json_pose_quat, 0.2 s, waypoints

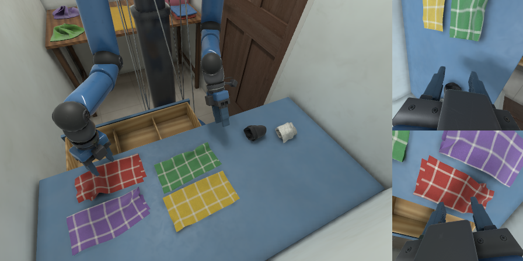R 467 -370 859, 7 -4 -100, 58 -81 7, 54. L 459 90 859, 57 0 -82, -82 0 -57, 51. Base. Camera 861 -220 1444, -54 27 -79, 41 91 2
{"right": {"position": [0.467, -0.370, 0.859], "rotation": [0.027, 0.951, 0.305, 0.026], "gripper": 0.054}, "left": {"position": [0.459, 0.090, 0.859], "rotation": [0.211, -0.676, 0.674, -0.212], "gripper": 0.051}, "base": [0.000, 0.000, 0.000]}

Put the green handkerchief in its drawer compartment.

{"right": {"position": [0.467, -0.372, 0.855], "rotation": [0.021, 0.971, 0.239, 0.022]}}
